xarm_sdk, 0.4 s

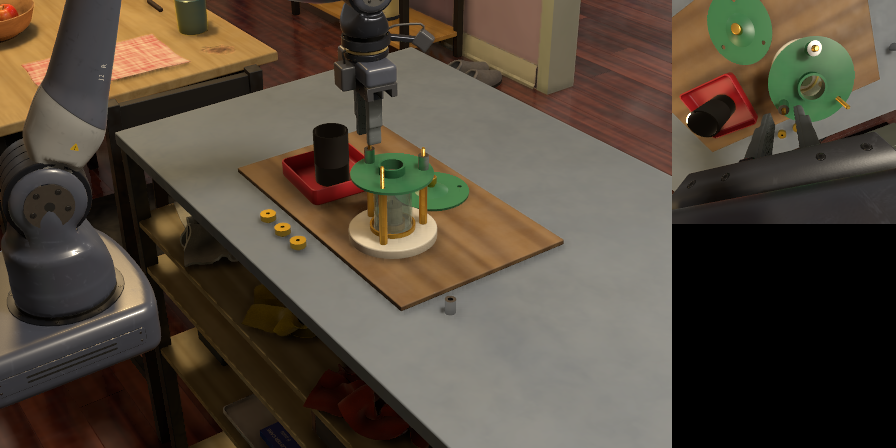R 526 -85 172, 0 0 -100, -18 -98 0, 28. Base. Camera -214 -1224 842, 44 73 -52, 85 -53 -4
arm.set_servo_cartesian([526.0, -85.4, 171.5, 179.8, -0.1, -10.3])
arm.set_gripper_position(216)
base.move(0.0, 0.0, 0.0)

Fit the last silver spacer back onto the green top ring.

arm.set_servo_cartesian([517.8, -142.4, 199.7, 179.7, -0.2, -16.5])
base.move(-0.1, 0.0, 0.0)
